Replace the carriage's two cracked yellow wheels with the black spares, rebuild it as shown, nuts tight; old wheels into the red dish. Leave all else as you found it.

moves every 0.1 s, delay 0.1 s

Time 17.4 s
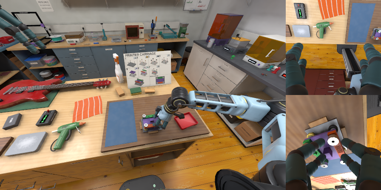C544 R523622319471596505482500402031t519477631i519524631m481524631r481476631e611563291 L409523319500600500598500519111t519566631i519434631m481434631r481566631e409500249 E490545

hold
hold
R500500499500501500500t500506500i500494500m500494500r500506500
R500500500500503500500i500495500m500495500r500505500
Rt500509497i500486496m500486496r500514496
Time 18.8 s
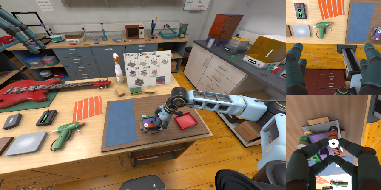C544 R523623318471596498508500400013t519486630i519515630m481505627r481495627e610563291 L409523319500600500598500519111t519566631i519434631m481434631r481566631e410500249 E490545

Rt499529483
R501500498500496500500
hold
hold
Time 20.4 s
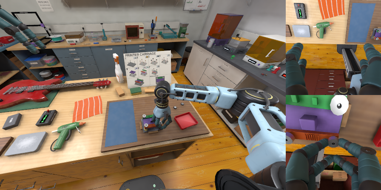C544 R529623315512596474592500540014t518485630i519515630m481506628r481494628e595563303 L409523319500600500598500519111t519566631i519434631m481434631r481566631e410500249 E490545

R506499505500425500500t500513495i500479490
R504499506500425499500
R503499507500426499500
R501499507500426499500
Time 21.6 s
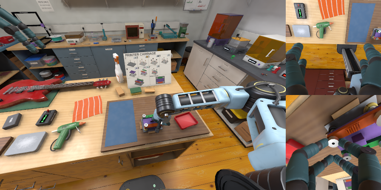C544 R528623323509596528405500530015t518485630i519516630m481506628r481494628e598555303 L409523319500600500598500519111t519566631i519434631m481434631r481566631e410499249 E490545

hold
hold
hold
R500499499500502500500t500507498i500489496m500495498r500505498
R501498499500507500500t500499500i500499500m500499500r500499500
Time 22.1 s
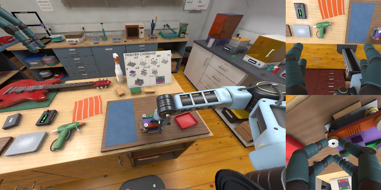C544 R528623322508596528404500527015t518485630i519516630m481506628r481494628e598554302 L409523319500600500598500519111t519566631i519434631m481434631r481566631e410499249 E490545

R503496497500526500500t500498500i500502500m500502500r500498500
R505495496500547500500t500496500i500504500m500504500r500496500
R506496494500563500500t500494500i500506500m500510501r500491501
R505498493500570500500i500506500m500512502r500489502
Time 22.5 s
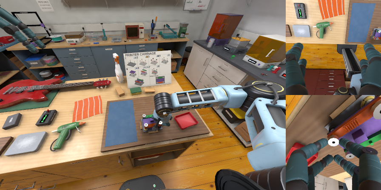C544 R530621322519596522424500565024t518480631i519520631m481510628r481489628e595555305 L409523319500600500598500519111t519566631i519434631m481434631r481566631e410499249 E490545

R504499492500572500500t500498500i500503500m500511502r500490502
R503499492501573500500m500507502r500493502
R502500491501573499500i500499500m500504501r500495501
R500500490500573499500m500503501r500497501
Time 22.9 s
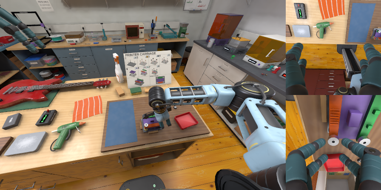C544 R531621319529596501496500600029t518478631i519523631m481521631r481479631e590559307 L409523319500600500598500519111t519566631i519434631m481434631r481566631e410499249 E490545

R498500491500573500500e502507498
R497500492500574500500e506504496
R495499493500574500500
R494500494500573500500
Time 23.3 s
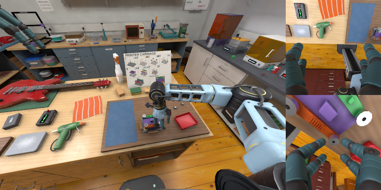C544 R530622316520596479571500570028t518478631i519522631m481522631r481478631e592561305 L409523319500600500598500519111t519566631i519434631m481434631r481566631e410499248 E490545

R493499495500573500500
R493499497500573500500
R493499499500573500500
R493500501500573500500
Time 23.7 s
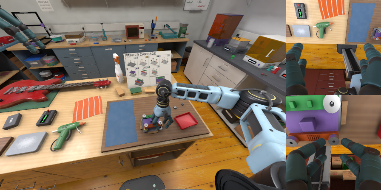C544 R527622315499596471600500495028t518478631i519522631m481523631r481478631e598563301 L409523319500600500598500519111t519566631i519434631m481434631r481566631e409500248 E490545

R493500502500574501500
R494499503500574501500e523497481
R495499505500574501500e522496481
R496499506500573501500e518496483
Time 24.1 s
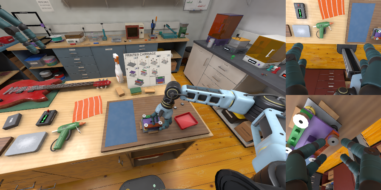C544 R524622316478596483563501422028t518478631i519522631m481523631r481478631e606562295 L409523319500600500598500519111t519566631i519434631m481434631r481566631e409500249 E490545

R497499506499573501500e515498485
R499499507499573501500e510499489
R500499507500573501500e507500493
R502500507500573501500
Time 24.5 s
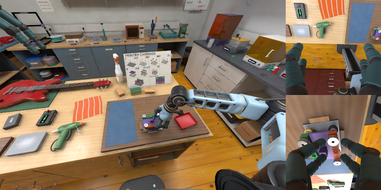C544 R523622319472596502495500400028t518478631i519522631m481523631r481478631e610562292 L409523319500600500598500519111t519566631i519434631m481434631r481566631e409500249 E490545

R503501506500573501500
R504502505500570501500
R503502503501551501500
hold
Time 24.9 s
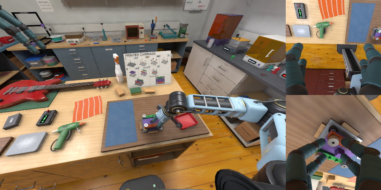C544 R525623322481596521425500434028t518478631i519522631m481523631r481478631e610564292 L409523319500600500598500519111t519566631i519434631m481434631r481566631e409500249 E490545

R501500500
hold
R501499499500501500500
hold
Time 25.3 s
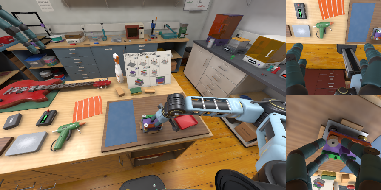C544 R525623322484596525415500447028t518478631i519522631m481523631r481478631e608565293 L409523319500600500598500519111t519566631i519434631m481434631r481566631e409500249 E490545

hold
R500500499500503500500t500505500i500495500m500495500r500505500
R501500499500504500500
R501500499500504500500t500505500i500495500m500495500r500505500
Rt500505500i500495500m500495500r500505500
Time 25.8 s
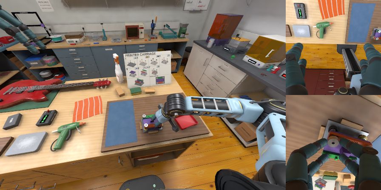C544 R525623322485596525413500450019t518482631i519518631m481518631r481482631e608565293 L409523319500600500598500519111t519566631i519434631m481434631r481566631e409500249 E490545

Ri500495500m500495500r500505500
R500500499500496500500t500504499i500493498m500493498r500506498
R498500497500477500500t500509496i500485494m500487494r500513494
R496500496500454500500t500513494i500479490m500483491r500518491e509492493
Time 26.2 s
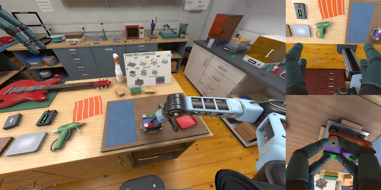C544 R525623322484596524417500445016t518484631i519516631m481510629r481490629e609565293 L409523319500600500598500519111t519566631i519434631m481434631r481566631e409500249 E490545

R496500494500437500500r500514493e508491493
R496499492500429500500t500514494i500478490m500489495r500511495e506492496
R498499491500427500500
R499499491500426501500
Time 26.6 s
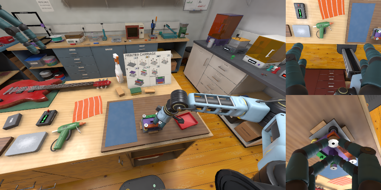C544 R524623320473596507476500403015t518485630i519516631m481506627r481494627e611562291 L409523319500600500598500519111t519566631i519434631m481434631r481566631e409500249 E490545

R500499491500425501500
R502499491500425501500
R504499492500425501500
R505499493500425501500
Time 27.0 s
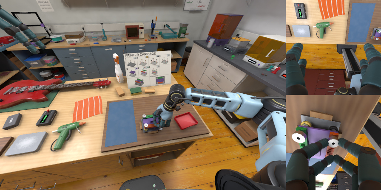C544 R524623316477596483557500418015t518485630i519516631m481506627r481494627e607563295 L409523319500600500598500519111t519566631i519434631m481434631r481566631e409500249 E490545

R507499494500425501500e477499520
R508499495500425500500e474498521
R508499497500425500500e474497520
R508499498500425500500e475496518
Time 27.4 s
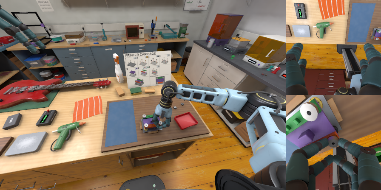C544 R527623315497596471599500488015t519485630i519516631m481506627r481494627e599563301 L409523319500600500598500519111t519566631i519434631m481434631r481566631e410499248 E490545

R508499500500425500500
R508499502500425500500
R507499504500426500500
R506499505500426500500
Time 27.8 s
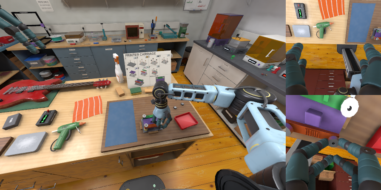C544 R530623316519596478574500567015t519485630i519516631m481506627r481494627e592561305 L409523319500600500598500519111t519566631i519434631m481434631r481566631e410499248 E490545

R505499506500426500500
R503499507500425499500
R501499507500425499500
R500499507500425499500
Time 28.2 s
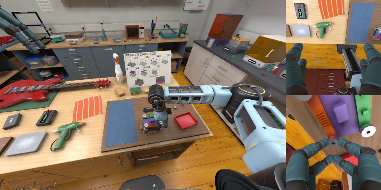C544 R531623318529596497510500600015t519485630i519516631m481506627r481494627e590560306 L409523319500600500598500519111t519566631i519434631m481434631r481566631e410499248 E490545

R498499507500426500500e509488496
R496499506500426500500
R495499505500425500500
R494499504500429500500
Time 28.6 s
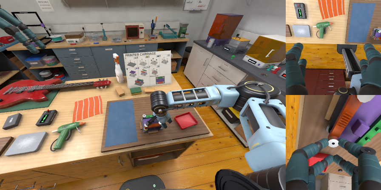C544 R530623321521596520432500573015t519485630i519516631m481506627r481494627e593557306 L409523319500600500598500519111t519566631i519434631m481434631r481566631e410499249 E490545

R495499502500449499500
R497499500500471499500
hold
hold
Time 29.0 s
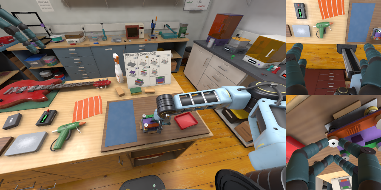C544 R528623323508596528404500527015t519485630i519516631m481506627r481494627e598555302 L409523319500600500598500519111t519566631i519434631m481434631r481566631e409500249 E490545

hold
hold
R501499499500503500500t500507498i500489496m500495498r500505498
R501498499500508500500t500499500i500499500m500501500r500501500
R503497498500527500500t500498500i500502500m500502500r500498500
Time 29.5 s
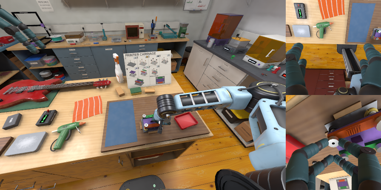C544 R528623322508596528403500526015t519485630i519516631m481506628r481494628e599554302 L409523319500600500598500519111t519566631i519434631m481434631r481566631e410499249 E490545

R505496496500548500500t500496500i500504500m500504500r500496500
R506496494500563500500t500494500i500506500m500509501r500490501
R505498493500570500500t500494500i500506499m500511502r500488502
R504499492500573500500t500498500i500503499m500510502r500489502
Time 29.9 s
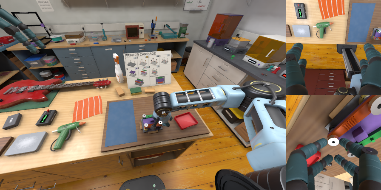C544 R530622322519596522423500564024t519480631i519520631m481511628r481490628e595556305 L409523319500600500598500519111t519566631i519434631m481434631r481566631e410500249 E490545

R503499491501574500500i500501500m500507502r500493502e487507506
R502499491501574499500r500496501e491506504
R500500491500573499500m500503501r500497501
R498500491500573500500
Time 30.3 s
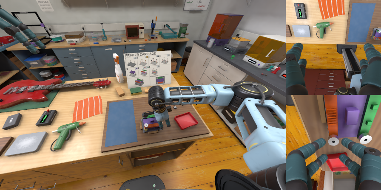C544 R531622318529596498506500600029t519478631i519523631m481521631r481479630e590559307 L409523319500600500598500519111t519566631i519434631m481434631r481566631e410500248 E490545

R497499492500573500500
R496499493500574500500
R494499494500574500500
R493500495500574500500
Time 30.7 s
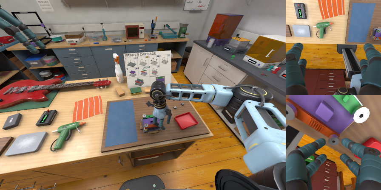C544 R530621316520596479571500570029t519478631i519523631m481522631r481478631e592561305 L409523319500600500598500519111t519566631i519434631m481434631r481566631e410499248 E490545

R493500497500574499500e521500487
R493500499500574500500
R493499500500574500500
R493499502500574500500
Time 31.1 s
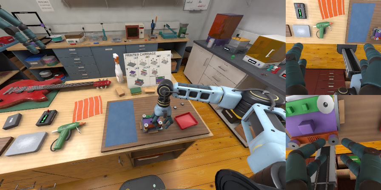C544 R527622315496596472599500483029t519478631i519523631m481522631r481477631e601562300 L409523319500600500598500519111t519566631i519434631m481434631r481566631e410500248 E490545

R493499503500573501500
R494499505500573501500
R496499506499574501500
R498500506499574501500
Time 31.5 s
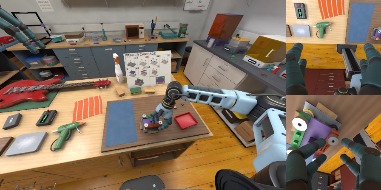C544 R524622316478596483562500422029t519478631i519523631m481522631r481477631e606562295 L409523319500600500598500519111t519566631i519434631m481434631r481566631e409500249 E490545

R499500507500574501500e511497489
R500499507500574501500
R502499507500574501500
R503500506500574501500
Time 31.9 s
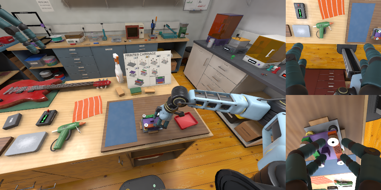C544 R523622320473596508473500404029t519478631i519523631m481522631r481477631e611562291 L409523319500600500598500519111t519566631i519434631m481434631r481566631e409500249 E490545

R504502505500570501500
R503502503501550501500
R502501501501528500500
hold
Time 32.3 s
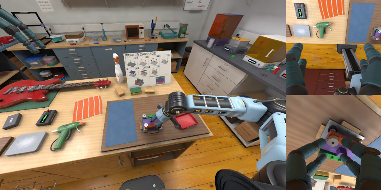C544 R525622322483596523420500441029t519478631i519523631m481522631r481477631e609564293 L409523319500600500598500519111t519566631i519434631m481434631r481566631e410500249 E490545

R501500499500504500500
R501500499
hold
hold
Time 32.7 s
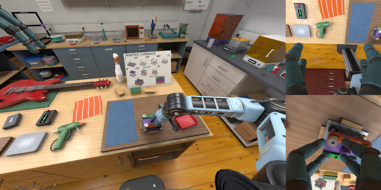C544 R525622322485596525414500449029t519478631i519523631m481522631r481477631e608564293 L409523319500600500598500519111t519566631i519434631m481434631r481566631e410500249 E490545

R500500499500502500500t500504500i500490500m500495500r500505500
R501500499500503500500
Rt500504500i500495500r500505500
Rt500504500m500495500r500505500
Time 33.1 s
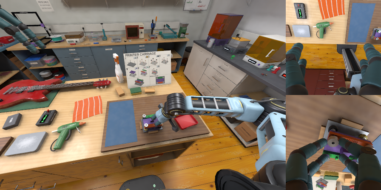C544 R525622322486596525413500451019t519482631i519517632m481518631r481482631e608564293 L409523319500600500598500519111t519566631i519434631m481434631r481566631e410500249 E490545

Rt500504500r500505500
R500500499500497500500t500501499i500495498m500498499r500503499
R498500497500477500500t500505498i500486495m500491496r500509496
R496500495500454500500t500510496i500479491m500484493r500516493e508492493
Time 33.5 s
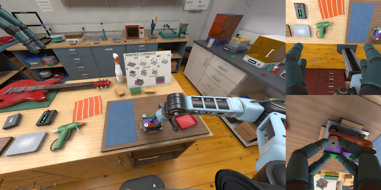C544 R525622322485596525414500449017t519483631i519517631m481515630r481486630e608564293 L409523319500600500598500519111t519566631i519434631m481434631r481566631e410500249 E490545

R496500494500436500500t500513495i500478490m500483492r500516492e509492492
R497500493500429500500t500514495r500512495e507492495
R498499492500426501500i500479491e501495500
R499499491500425501500m500490496e495497506
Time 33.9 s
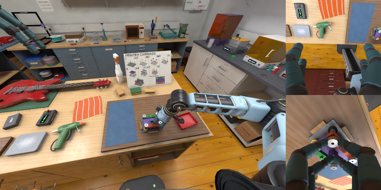C544 R524623320474596510465500406015t519484630i519514631m481506627r481495627e611562291 L409523319500600500598500519111t519566631i519434631m481434631r481566631e410500249 E490545

R501499491500425501500
R502499491500425501500
R504499492500425501500
R505499492500424501500
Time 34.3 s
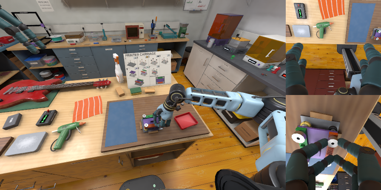C544 R524623316477596483556499417015t519484630i519514631m481506628r481495628e607562295 L409523319500600500598500519111t519566631i519434631m481434631r481566631e409500249 E490545

R506500494500424501500
R507500495500424501500
R508499497500425500500e473498520
R508499498500425500500e475495518
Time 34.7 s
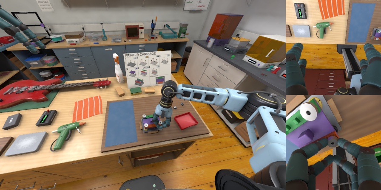C544 R527623315497596471599500489015t519484630i519515631m481506628r481494628e599563301 L409523319500600500598500519111t519566631i519434631m481434631r481566631e409499248 E490545

R508500500500425500500
R508500502500425500500
R507500503500425499500
R506499505500425499500
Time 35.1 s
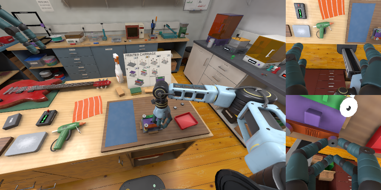C544 R530623316519596478574500567015t519484630i519515631m481506628r481494628e592561305 L409523319500600500598500519111t519566631i519434631m481434631r481566631e410499248 E490545

R505500506500424499500
R503500506500424500500
R502500507500425500500e500489501
R500500507500425500500
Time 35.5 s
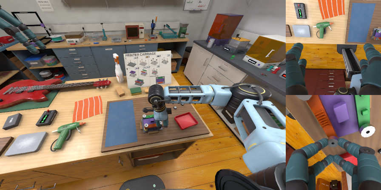C544 R531623319529596500498500600015t519484630i519515631m481506628r481494628e590559306 L409523319500600500598500519111t519566631i519434631m481434631r481566631e410499248 E490545

R498499507500425500500
R497500506500425500500
R496500505500425500500
R495500504500429500500
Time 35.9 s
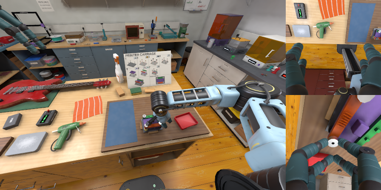C544 R530623322518596522424500565015t519484630i519515631m481506628r481494628e595556305 L409523319500600500598500519111t519566631i519434631m481434631r481566631e410500249 E490545

R496499502501448499500
hold
R500500500500488500500
hold
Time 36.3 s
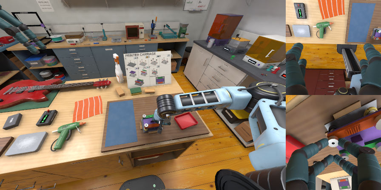C544 R528623323508596528403500526015t519484630i519515631m481506628r481494628e599555302 L409523319500600500598500519111t519566631i519434631m481434631r481566631e409500249 E490545

hold
hold
R501500499
R501499499501501500500t500506498i500488496m500495498r500505498
R501499499501503500500t500501500i500501500m500499500r500499500
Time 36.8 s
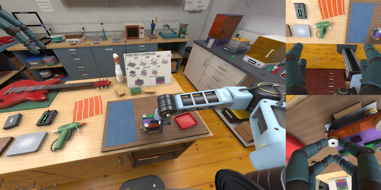C544 R528623323507596528403500524015t519484630i519515632m481506628r481494628e599555302 L409523319500600500598500519111t519566631i519434631m481434631r481566631e410500249 E490545

R502498499500516500500t500498500i500502500m500502500r500498500
R504496497500538500500t500496500i500504500m500504500r500496500
R505496496500557500500t500493500i500506499m500510501r500490501
R505497493500568500500m500512502r500489502e478504513
